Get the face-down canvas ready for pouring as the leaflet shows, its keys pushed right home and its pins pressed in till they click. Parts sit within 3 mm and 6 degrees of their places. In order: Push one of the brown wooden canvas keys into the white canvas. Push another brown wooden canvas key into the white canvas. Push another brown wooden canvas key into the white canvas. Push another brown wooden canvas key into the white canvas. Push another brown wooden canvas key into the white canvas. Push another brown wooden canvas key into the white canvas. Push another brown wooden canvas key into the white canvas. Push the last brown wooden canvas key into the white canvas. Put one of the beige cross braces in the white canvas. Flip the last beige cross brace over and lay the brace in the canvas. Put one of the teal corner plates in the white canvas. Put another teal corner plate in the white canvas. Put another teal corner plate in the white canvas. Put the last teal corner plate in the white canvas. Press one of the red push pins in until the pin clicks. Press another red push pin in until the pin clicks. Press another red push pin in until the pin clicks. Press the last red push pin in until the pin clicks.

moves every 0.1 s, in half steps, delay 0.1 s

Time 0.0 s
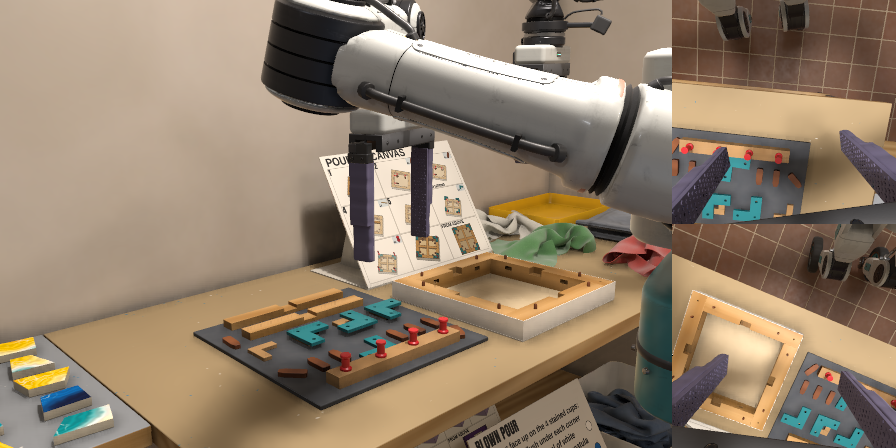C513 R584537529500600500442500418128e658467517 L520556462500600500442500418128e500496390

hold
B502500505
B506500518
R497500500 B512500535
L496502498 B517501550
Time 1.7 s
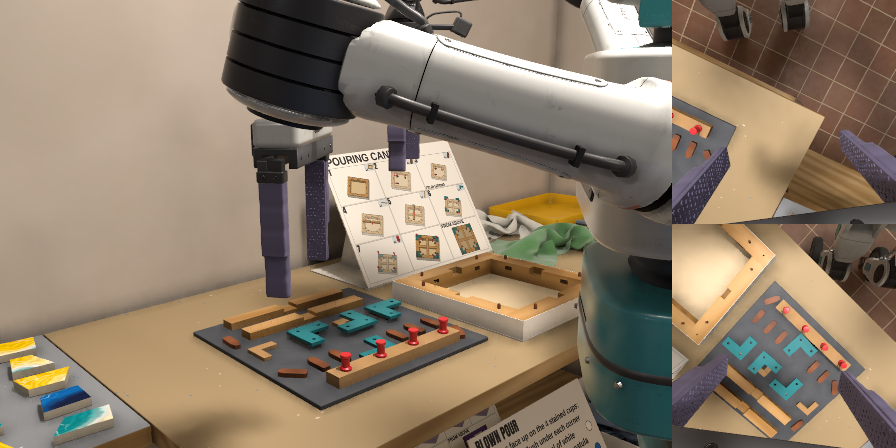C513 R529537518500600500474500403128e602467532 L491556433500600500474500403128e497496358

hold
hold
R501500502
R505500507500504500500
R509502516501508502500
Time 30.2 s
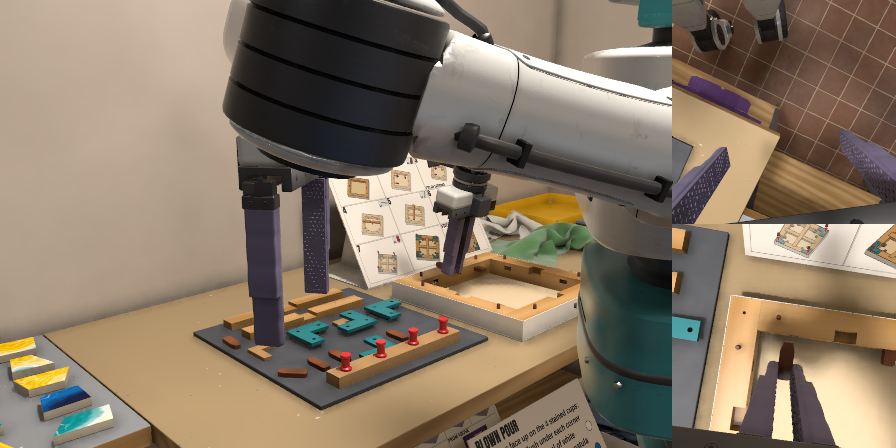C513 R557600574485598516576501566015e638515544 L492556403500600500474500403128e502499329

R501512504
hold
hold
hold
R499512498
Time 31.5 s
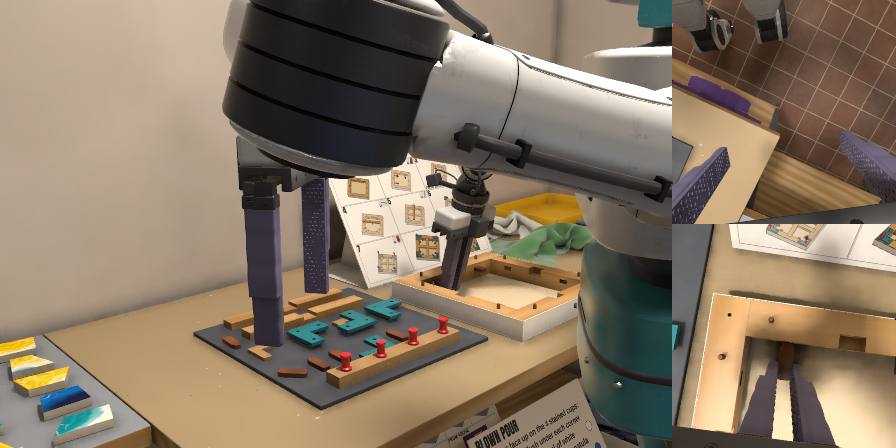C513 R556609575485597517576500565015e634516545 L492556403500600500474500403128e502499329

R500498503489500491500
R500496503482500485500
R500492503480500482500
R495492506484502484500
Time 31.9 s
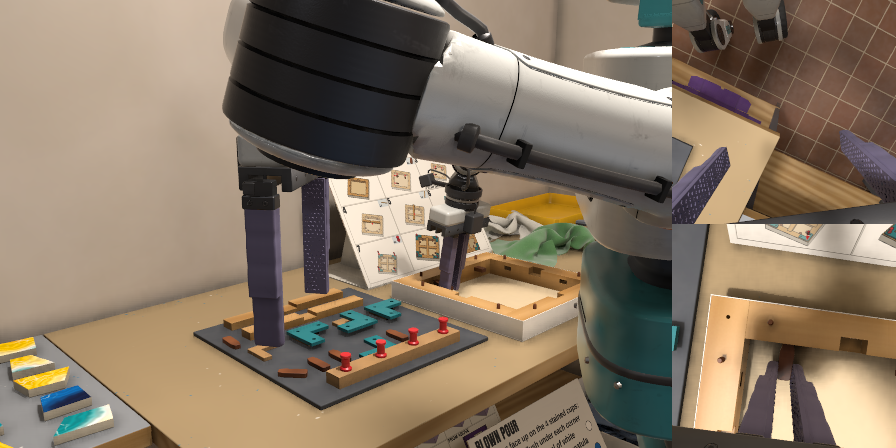C513 R556608575493600507576501565015e627518548 L492556403500600500474500403128e502499329

R491494509490500490500
R486496512
R488498514500500500500
R489498512
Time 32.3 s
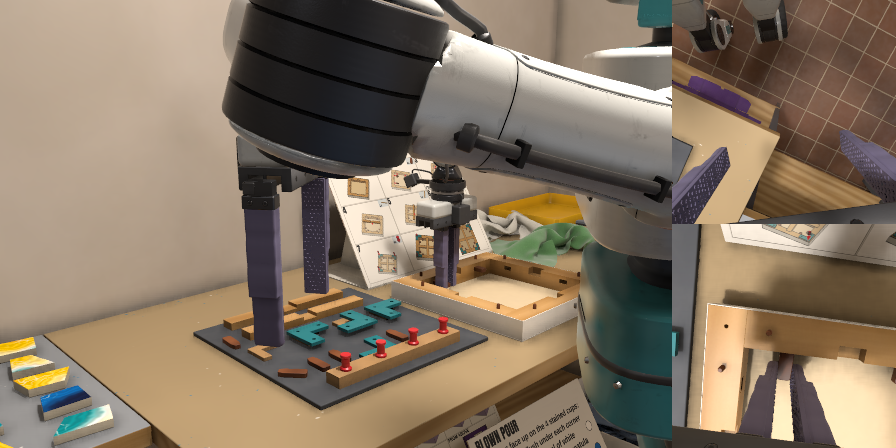C513 R554607577500600500576500565015e621519550 L492556403500600500474500403128e502499329

R491500509
R495500506
hold
hold
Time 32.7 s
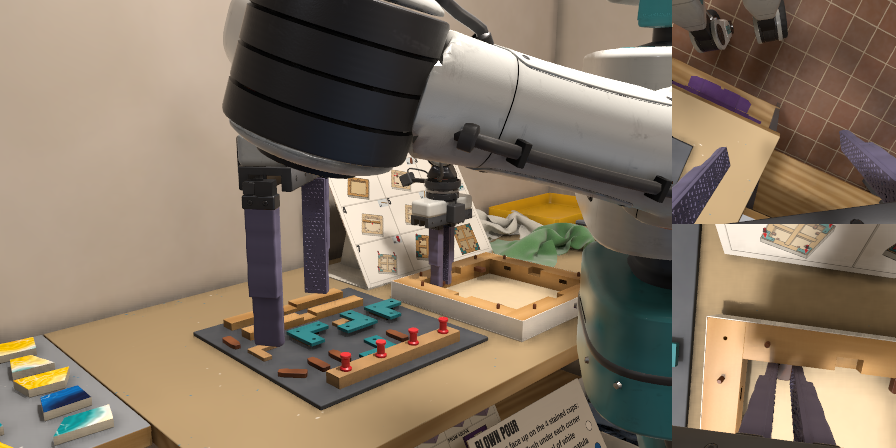C513 R553607579500600500576500565015e619519550 L492556403500600500474500403128e502499329

R500500500500500500514
R500500500500500500509
hold
hold
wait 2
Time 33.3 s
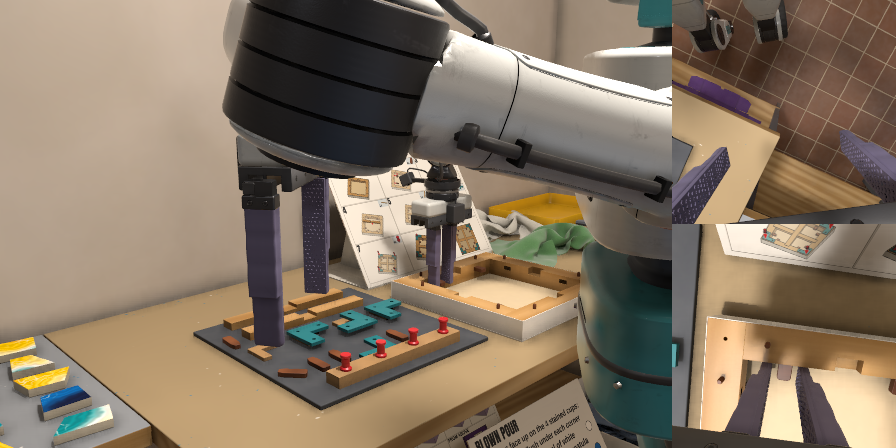C513 R553607579500600500576500565024e619519550 L492556403500600500474500403128e502499329

R500498500
R502492499
R502482496
R499464491
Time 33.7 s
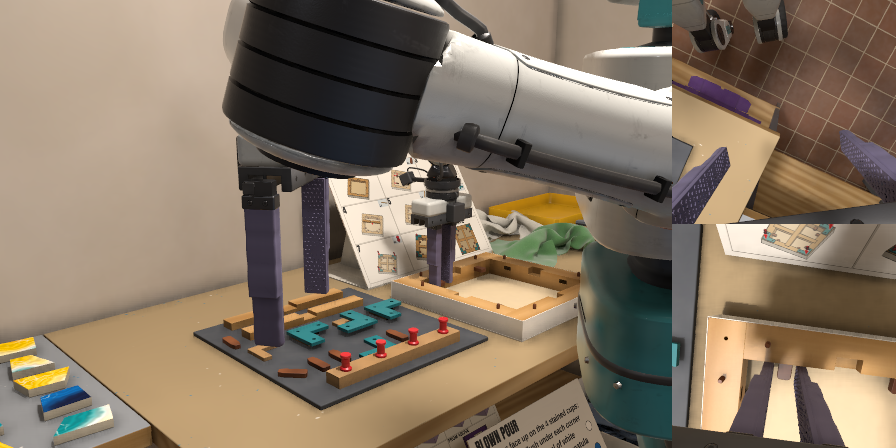C513 R553606579500600500576500565024e620519550 L492556403500600500474500403128e502499329

R493452483
R476458463
R461474442
R450490425
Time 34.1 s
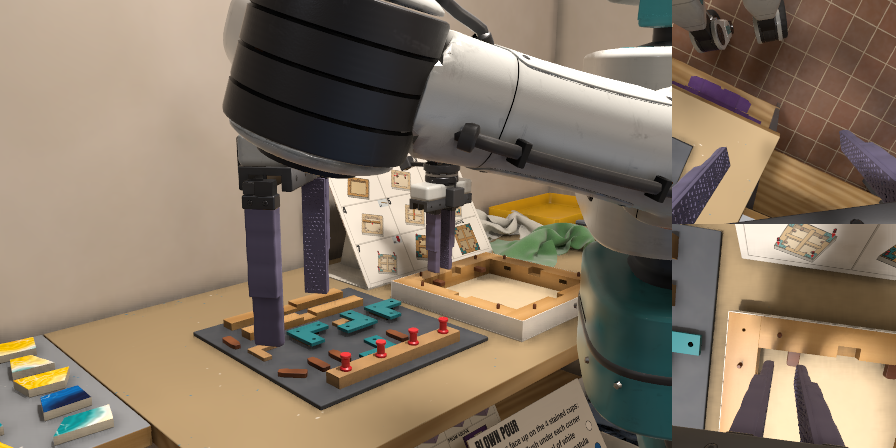C513 R549597573499600501576500565024e620518550 L492556403500600500474500403128e502499329

R443498416
R442500411
R442500411
R441500412e441504507
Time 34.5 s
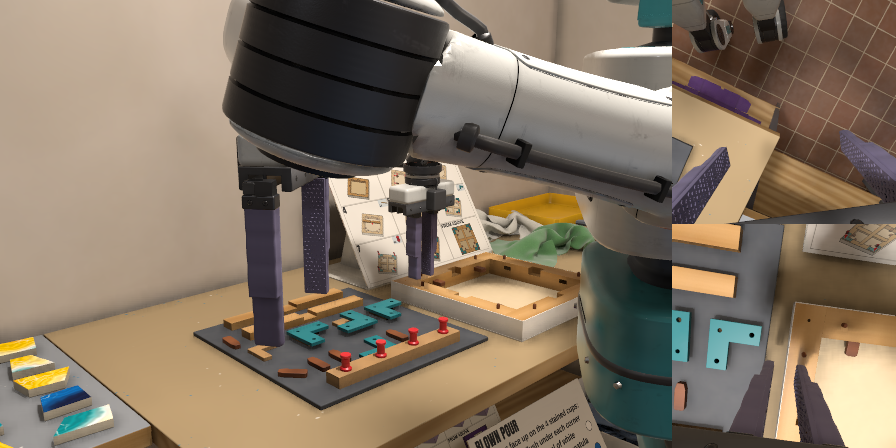C513 R538596554500600501576500565024e611520551 L492556403500600500474500403128e502499329

R441500412e435502505
R442500411498502501500e430500501
R442500411e426504496
R441500412
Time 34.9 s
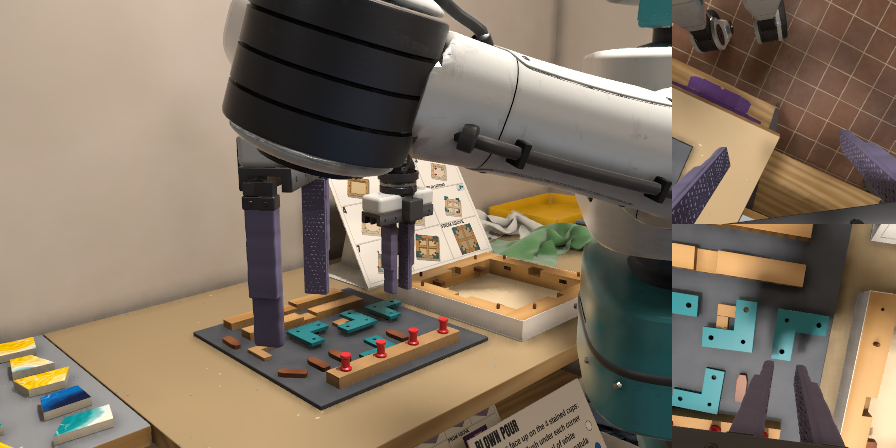C513 R525596535500600501577500564024e595521551 L492556403500600500474500403128e502499329

R442500411
R443500413
R442500414
R441500412
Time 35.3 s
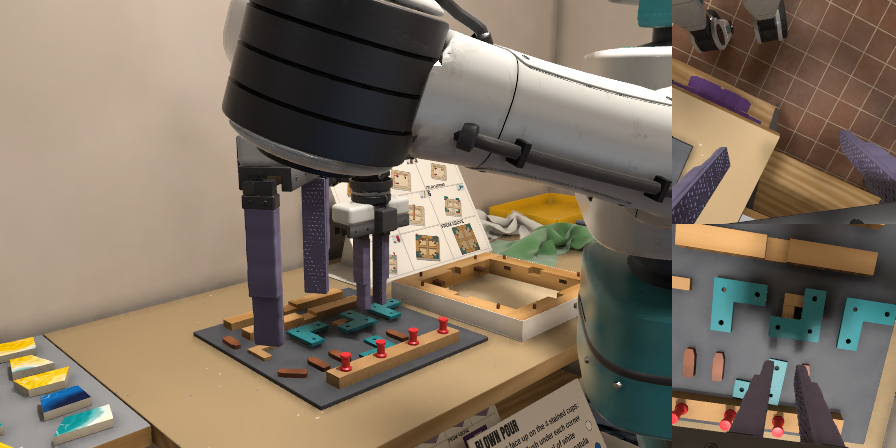C513 R512596516500600500577500564024e577523547 L492556403500600500474500403128e502499329

R441500412
R444502417e420500459
R450502425
R465504447
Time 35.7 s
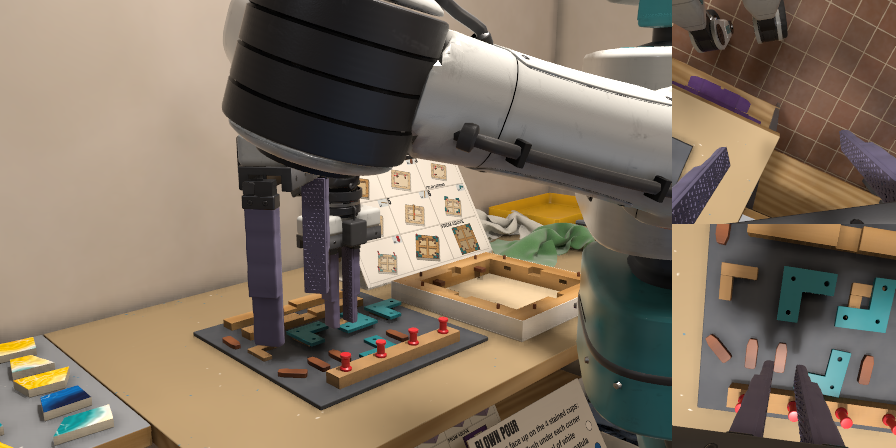C513 R500597497500600500577500564024e560523538 L492556403500600500474500403128e502498329

R480506468
R490504485
R497500495
hold
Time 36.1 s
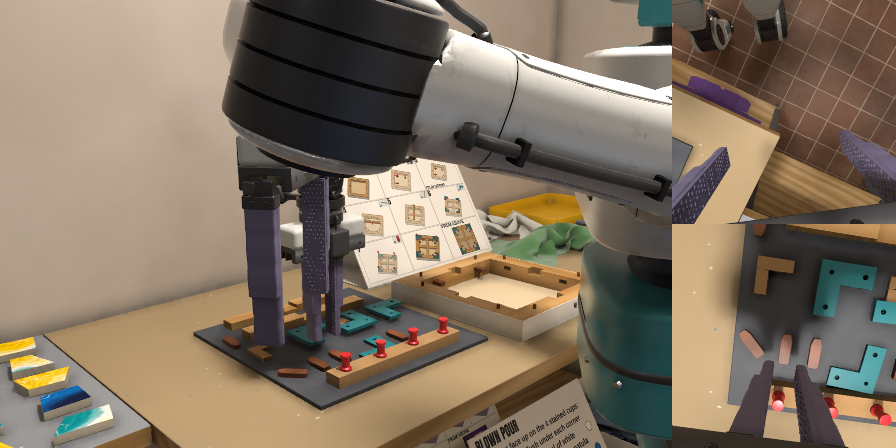C513 R496597491500600500577500564024e556524536 L492556403500600500474500403128e502499329

hold
R500508500
R501520502
R501534502499500498500
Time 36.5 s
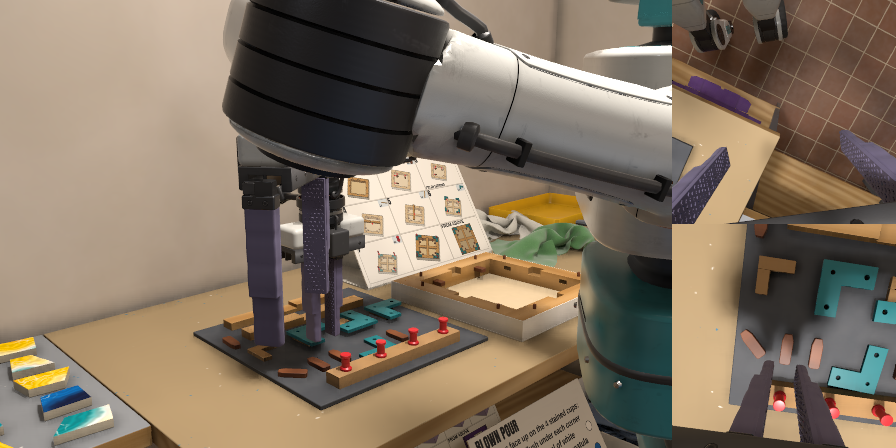C513 R496598491499600500577500564024e556525536 L492556403500600500474500403128e502499329

R500544503
R501546502
R500540500
R500528500
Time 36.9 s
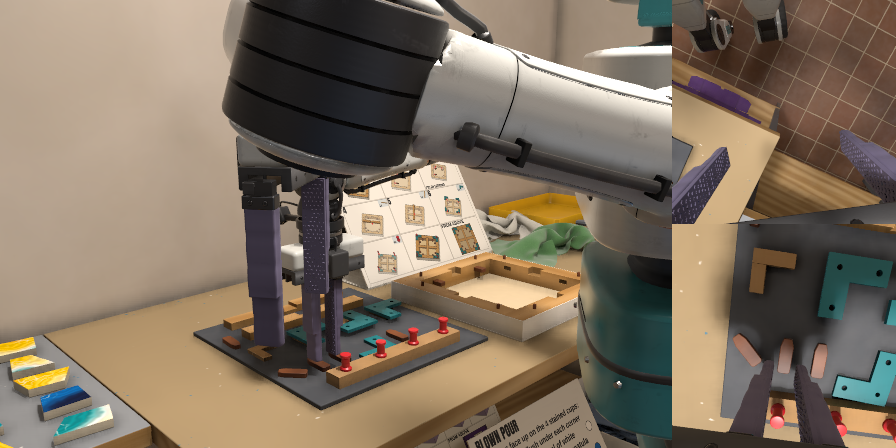C513 R496608491500600500577500564024e556529535 L492556403500600500474500403128e502499329

R500514500
R500506500
hold
hold
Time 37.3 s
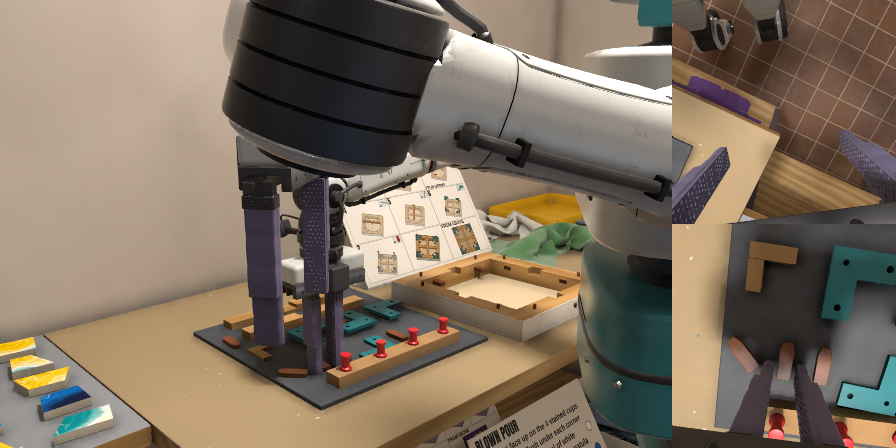C513 R496611491500600500577500564024e556530535 L492556403500600500474500403128e502499329

R500500500500500500476
hold
hold
hold
hold
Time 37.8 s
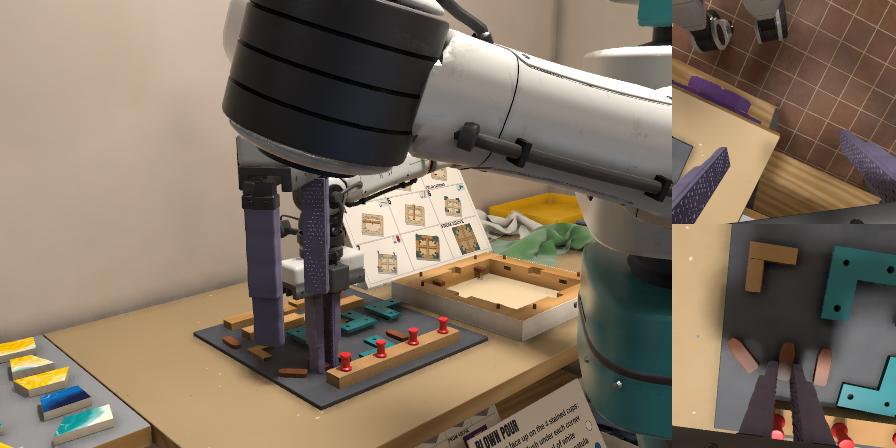C513 R496611491500600500577500564015e556530535 L492556403500600500474500403128e502499329

hold
R500488500
R500472500
R500448500
R502434503500498500500
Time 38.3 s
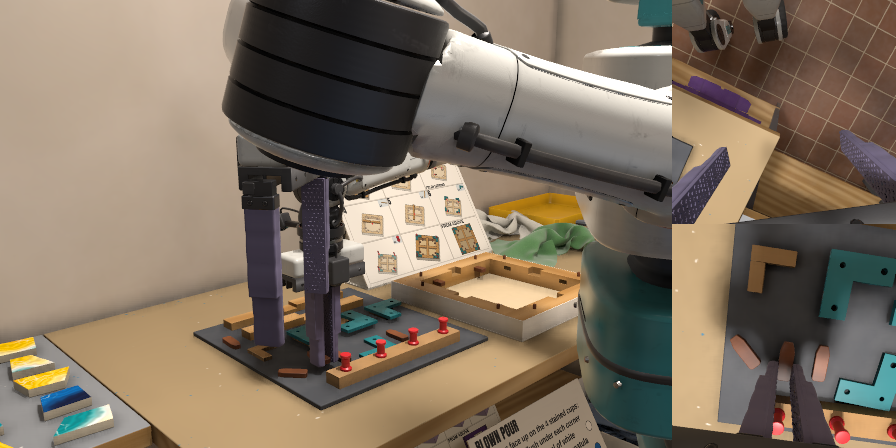C513 R496604491500600500577500564015e556527535 L492556403500600500474500403128e502499329

R510434510500494500500
R518446522500488500500
R530468540498478501500
R541488554497470502500
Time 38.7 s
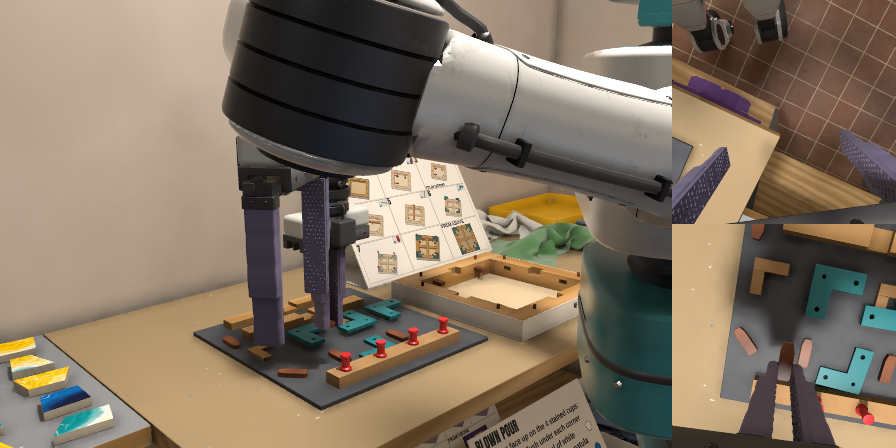C513 R500593496499600499570501571015e562523540 L492556402500600500474500403128e502499329

R545498561497466502500
R548500561498464504500
R549500563498464504500
R551500565498464504500
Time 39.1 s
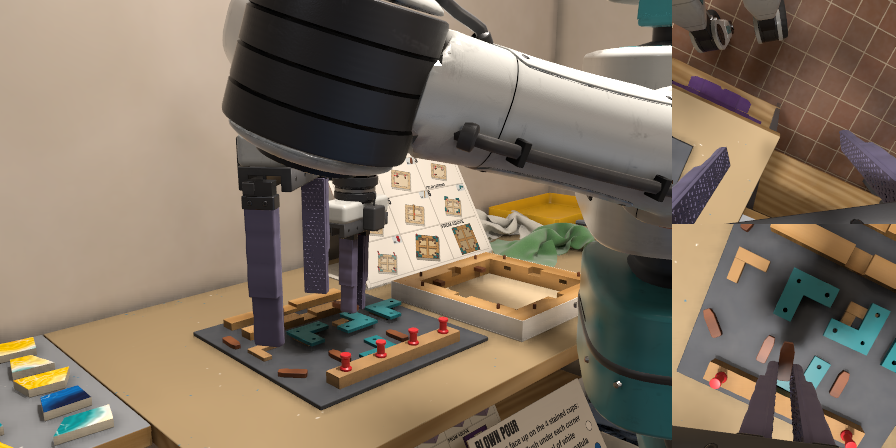C513 R510593510496600497549505587015e579522548 L492556403500600500474500403128e502499329

R548500564498464504500
R548500564499464506500
R548500564499464506500
R549500563501464504500
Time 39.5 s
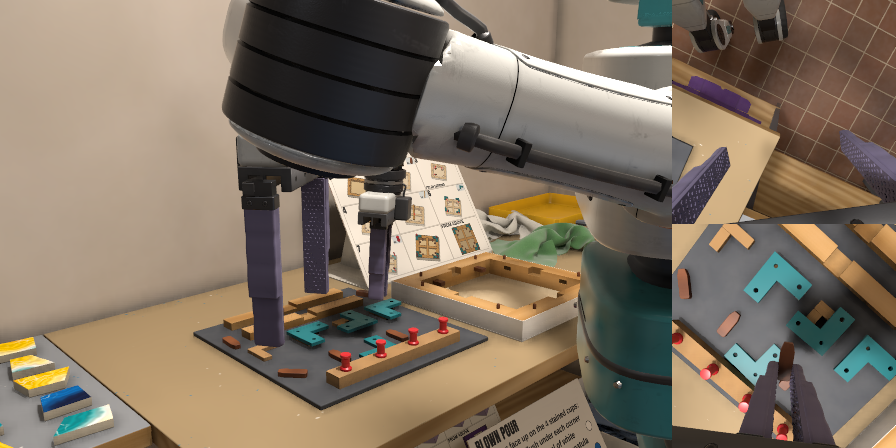C513 R520593524493600494523508597015e596521552 L492556403500600500474500403128e502499329

R549500563501464504500
R548500564500464507500
R548500564500464507500
R549500563502464506500
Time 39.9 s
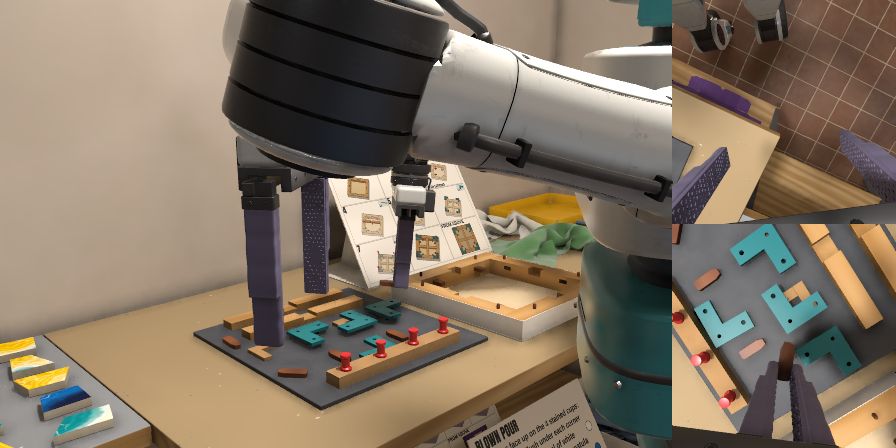C513 R531593538490599492496508600015e612519551 L492556403500600500474500403128e502499329

R549500563502464506500
R549500563500464507500
R548500564500464507500
R548500564502464506500e544498489
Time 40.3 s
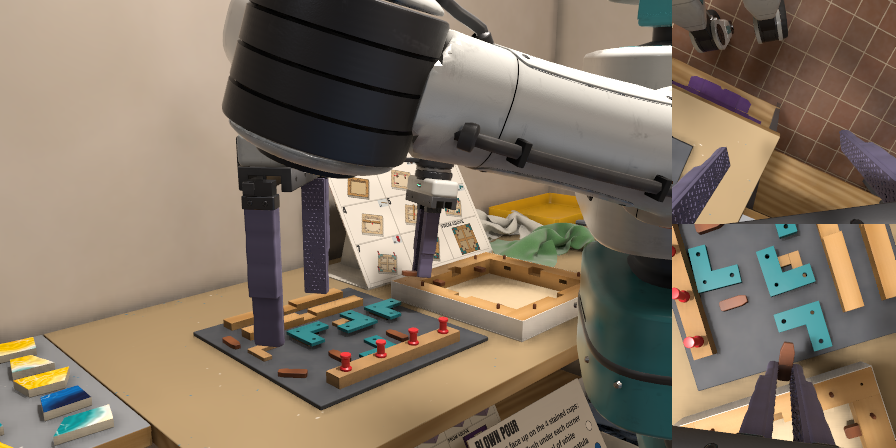C513 R542593552487599489469507595015e624517549 L492556403500600500474500403128e502499329

R548500564503464508500e539500490
R548500561503464508500e536500489
R547502560503466508500e529500492
R542510556503468508500
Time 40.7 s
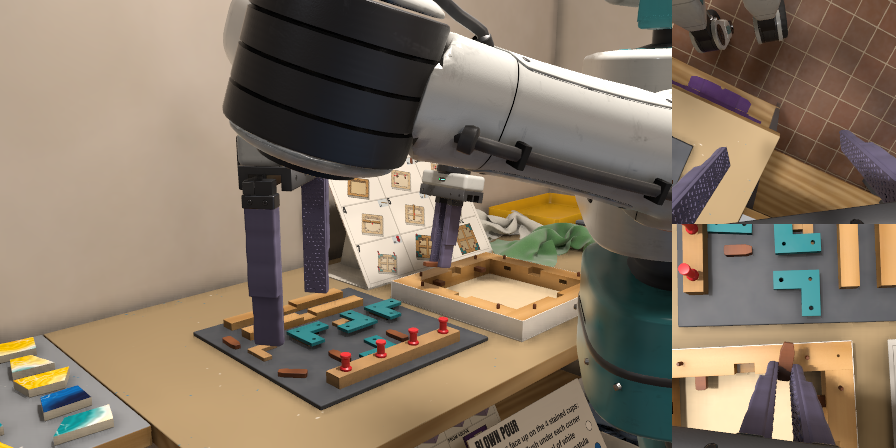C513 R552593565484598487445502583015e632517546 L492555403500600500474500403128e502499329

R533526543503476505500
R521540527502484503500
R509538513
R502530503
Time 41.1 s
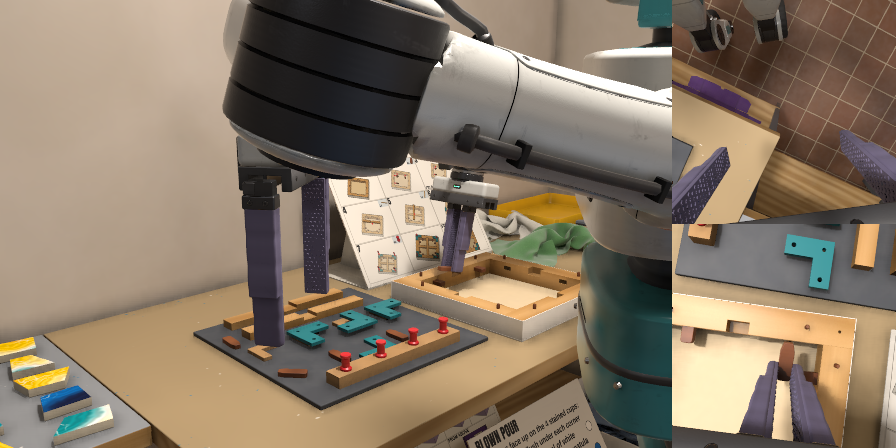C513 R557600572483597485434500576015e632517546 L492556403500600500474500403128e502499329

R500516500
hold
hold
R497512500
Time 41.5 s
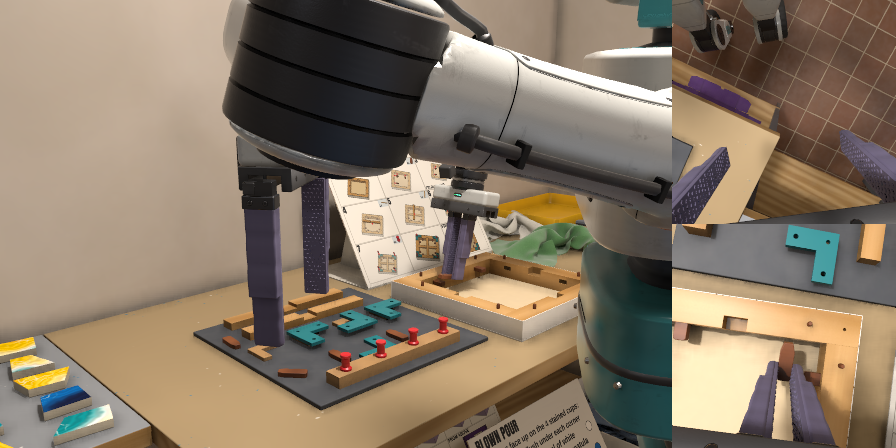C513 R557602572483598486435499576015e632517546 L492556403500600500474500403128e502499329

R496526498
R496532498500498500500
R496528498502498499500
R497518495
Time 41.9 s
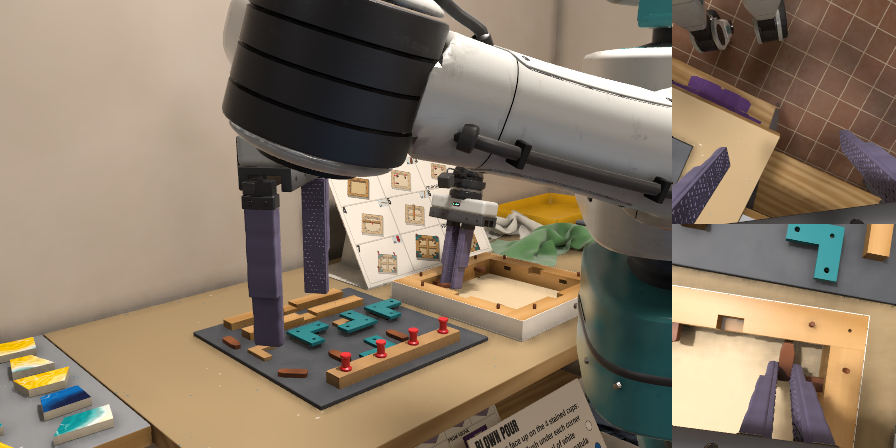C513 R556608572484598486434500575015e630518547 L492556403500600500474500403128e502499329

R497508495500500500500
R496504498
R496504498500500500508
R498502497504500495500
